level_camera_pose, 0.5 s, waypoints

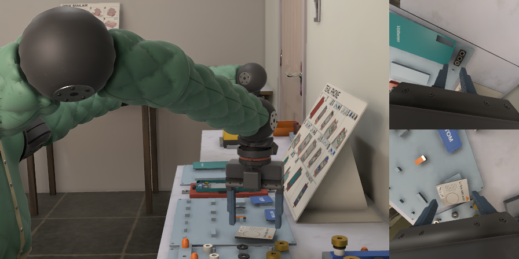R 113 403 1112, 0 100 0, 96 0 -27, 82. L 166 379 1683, 1 100 -5, 99 0 17, 28. Camera 1269, 0 19 98, 100 3 0
R528601528500600500596500473082 L542595671501600495599500517028

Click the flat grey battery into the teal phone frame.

R529605529500600500596500473082 L542595671501600496598500517028
